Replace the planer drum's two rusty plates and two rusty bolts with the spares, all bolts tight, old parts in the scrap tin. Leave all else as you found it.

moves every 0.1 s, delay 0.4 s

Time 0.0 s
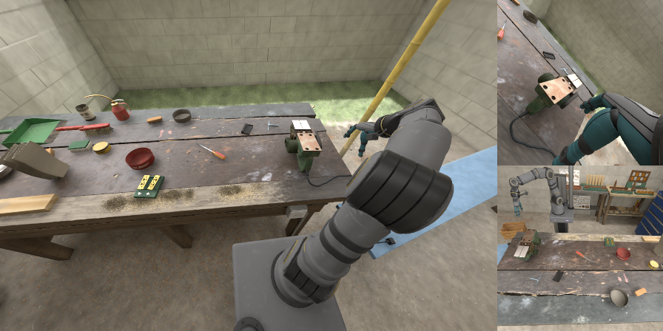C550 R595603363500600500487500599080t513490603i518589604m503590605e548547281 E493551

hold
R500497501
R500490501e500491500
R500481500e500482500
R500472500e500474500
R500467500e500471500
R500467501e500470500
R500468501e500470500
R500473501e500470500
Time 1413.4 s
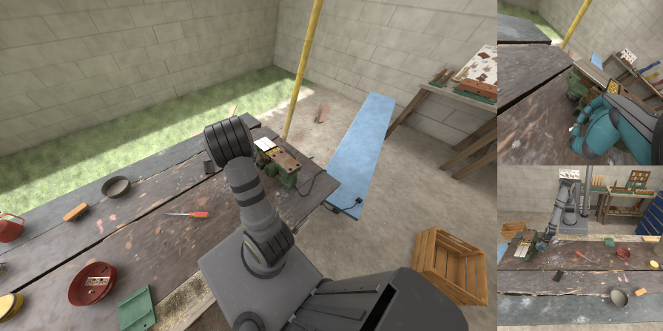C551 R500663385489599504578506562002t515527591i516547592m505536557e490557313 E462552

R511477506503482504500
R511478506503482504500
R512479506503483504500
R513480506503483504500
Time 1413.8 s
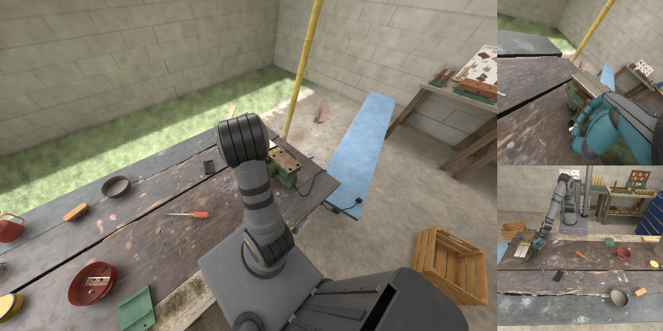C551 R503656387484599504565507576002t515527591i516547592m505536557e497553309 E462552

R514483507502482504500
R514485507502482504500
R513489507501482504500
R512491506501482504500
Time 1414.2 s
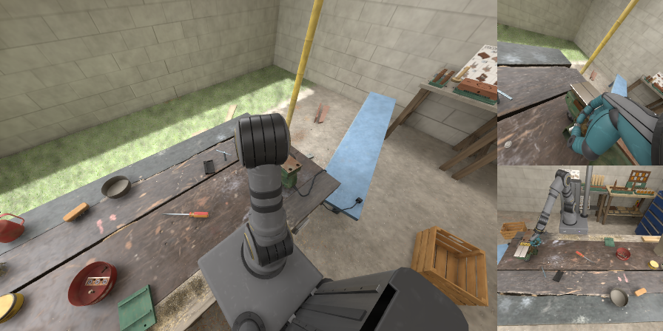C551 R506649388479598503550508587002t515527591i516547592m505536557e506549305 E462552

R510494506500482504500
R509495506499481504500
R509496506499481505500
R509496506499481505500
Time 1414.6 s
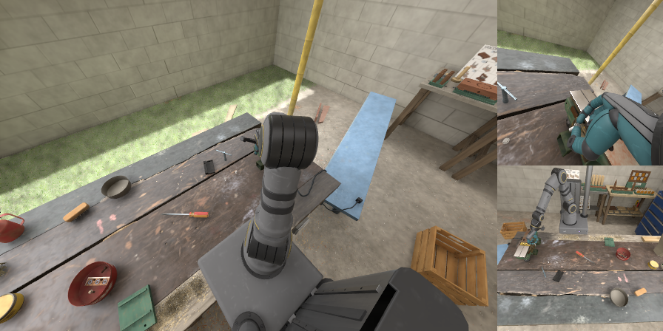C551 R510645390475597500533508594002t515527591i516547592m505536557e516549304 E462552

R509497505499482505500
R510497505499482505500
R510499505499482505500
R510499505499482505500
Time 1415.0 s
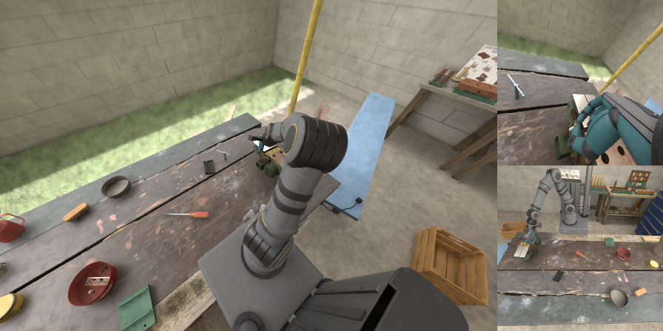C551 R512644391472596494514510599002t515527591i516547592m505536557e528551305 E462552

R510500506498482504500e534525507
R510501506498482504500e531526509
R510501506498482504500
R510502505498483505500
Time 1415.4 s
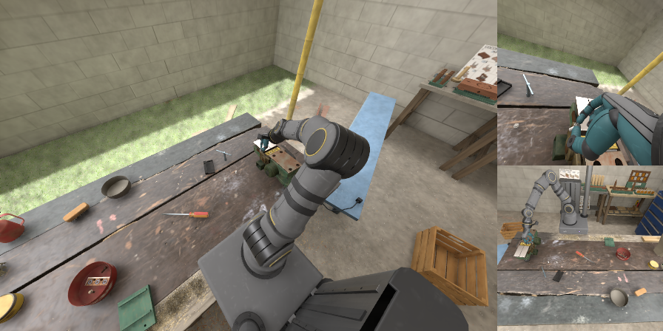C551 R515643393469594487494512599002t515527591i516547592m505536557e540556306 E462552

R510501505498482505500
R510501505498482505500
R510501505498482504500
R509502505498483504500
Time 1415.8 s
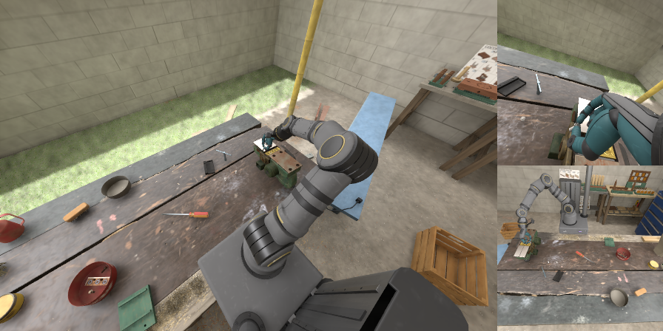C551 R518644394468592479475513596002t515527591i516547592m505536557e550563309 E462552

R508502504498484504500
R507502504499485504500
R505503504499486503500
R504504503499488502500
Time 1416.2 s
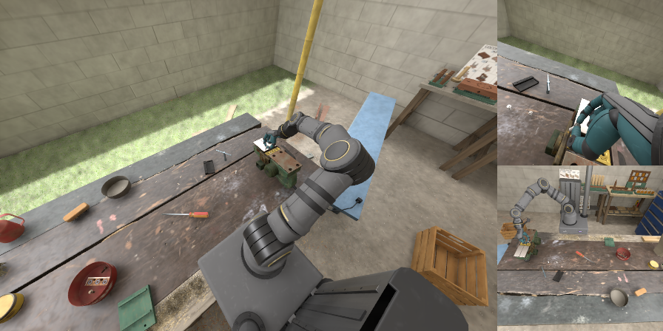C551 R521644395468590471457513589002t515527591i516547592m505536557e555571312 E462552

R503508502
R503512502499495501500
R502511501
R501508501
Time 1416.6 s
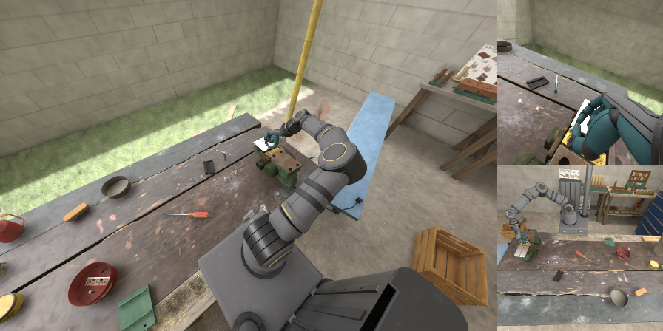C551 R523644396470589465443512581002t515527591i516547592m505536557e557578317 E462552

hold
hold
hold
hold
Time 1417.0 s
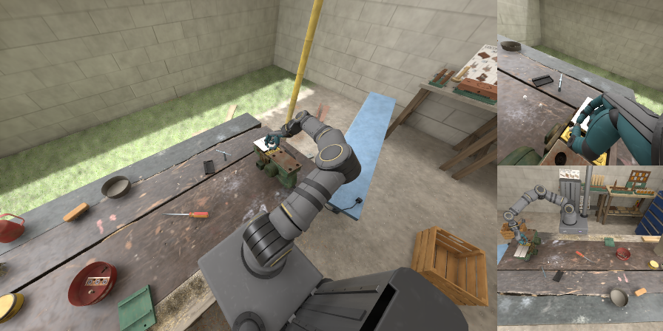C551 R524648396471588463438513578002t515527591i516547592m505536557e557582320 E462552

hold
hold
Rt500502499i500497497m500501499
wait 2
R499503501502499497500
R498506501503499494500i500498499
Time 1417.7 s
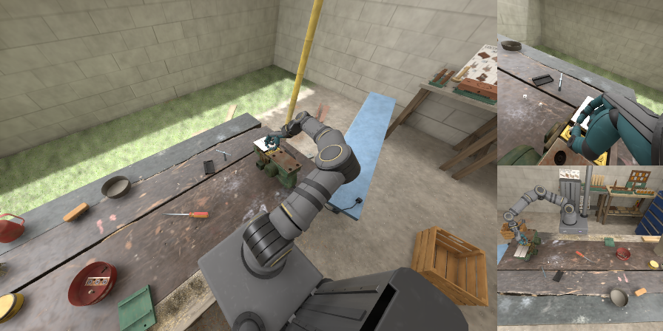C551 R524648397471588462438513577002t515527591i516547592m505536557e557583320 E462552

R498508501503499494500m500499501
R498508501502499495500
R499508500
R500506500
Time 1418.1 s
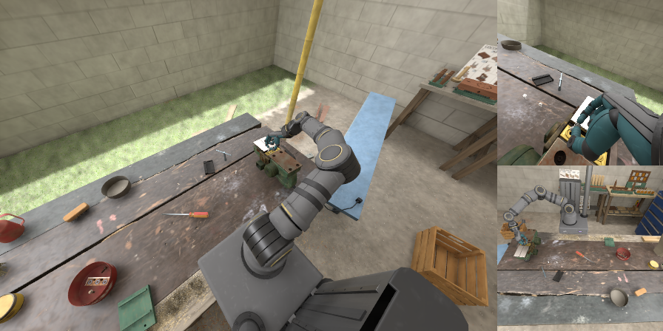C551 R524649397472589463438513577002t515527591i516547591m505537556e557583320 E462552

R501505500
R501503501
R502502502
R501500502501500499500
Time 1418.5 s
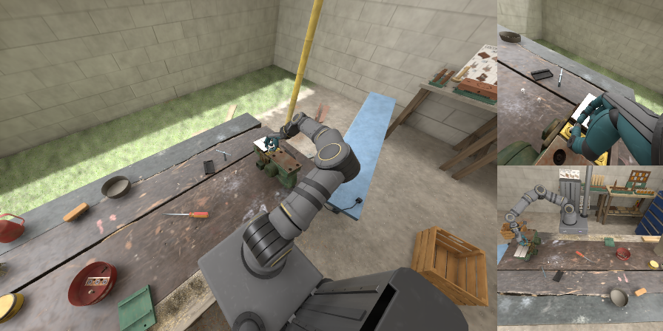C551 R524651397477591465438514577002t515527590i515547591m505536557e557582320 E462552

R500499500505499494500
R498499499510498488500
R496499497514496483500
R494499496516496481500
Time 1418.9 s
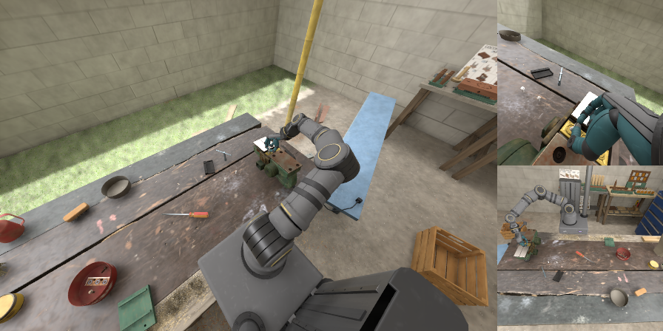C551 R525652397477591465438514577002t515527590i515547591m505536557e557583321 E462552

R494499496516496480500
R494499496515496481500
R496499496511497485500
R498499496507498491500
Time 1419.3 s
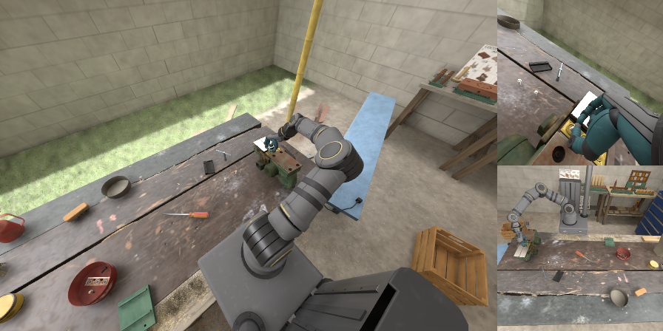C551 R525652397488596474438514577002t515527590i515547591m505536557e556578319 E462552

hold
hold
hold
hold
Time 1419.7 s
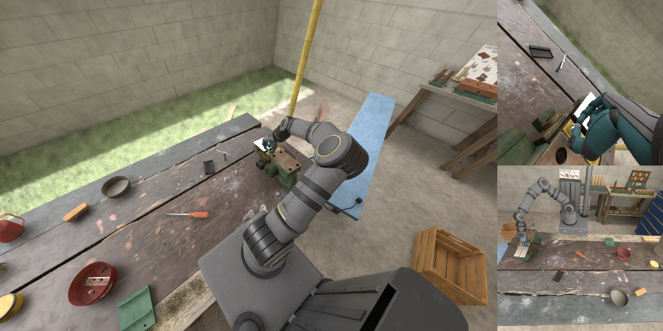C551 R524652396507599488437514577002t515527590i515547591m505536557e551569315 E462552

hold
R499500501
R499501501
hold
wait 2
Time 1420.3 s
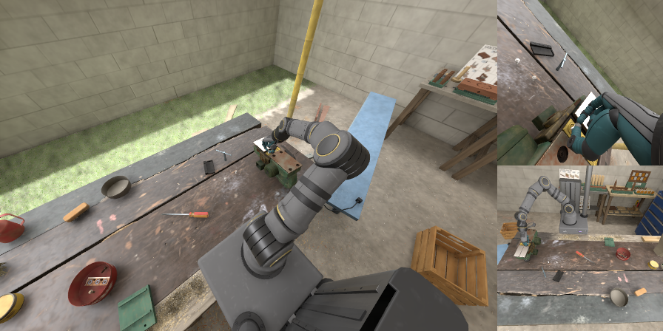C551 R524652396509599490437514577002t515527590i515547591m505536557e550567313 E462552

R500501500
hold
R500502500
hold
R499501500
hold
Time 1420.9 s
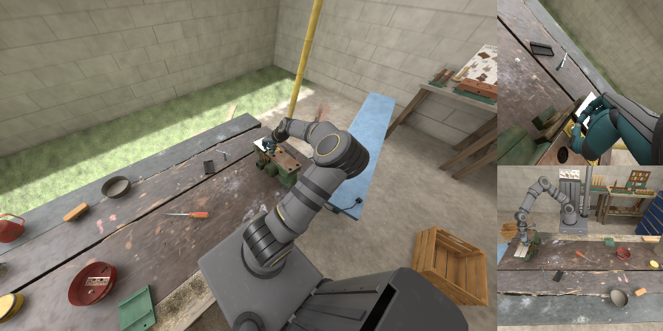C551 R524652396509599490437514577002t515527590i515547591m505536557e550567314 E462552

hold
hold
R500500500501515498500
R500501500502530496500
